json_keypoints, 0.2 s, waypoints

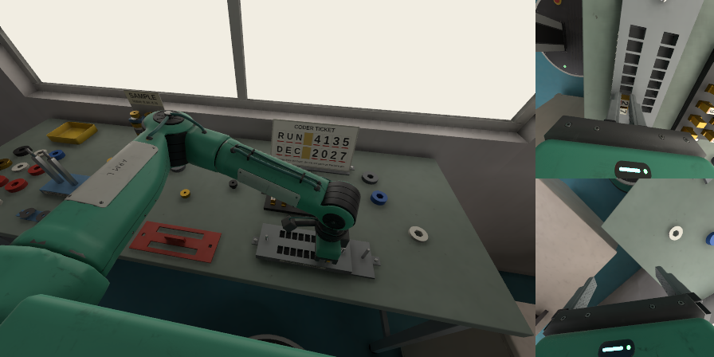R 429 -549 231, -1 -1 -100, 58 81 -1, 110. L 394 -82 38, 0 -1 -100, 100 -2 0, 16. Base. Camera 134 10 568, 69 12 -72, 17 -99 0
{"right": {"points": [429.2, -548.1, 350.8, 390.7, -601.5, 231.2, 466.5, -495.9, 230.3]}, "left": {"points": [394.2, -80.9, 158.2, 412.1, -82.3, 38.2, 376.3, -81.7, 38.2]}, "base": [0.0, 0.0, 0.000]}

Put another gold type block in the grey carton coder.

{"right": {"points": [429.1, -548.2, 350.8, 390.5, -601.6, 231.3, 466.4, -496.0, 230.4]}, "left": {"points": [394.1, -80.9, 158.4, 420.3, -82.5, 38.4, 367.9, -81.6, 38.4]}}
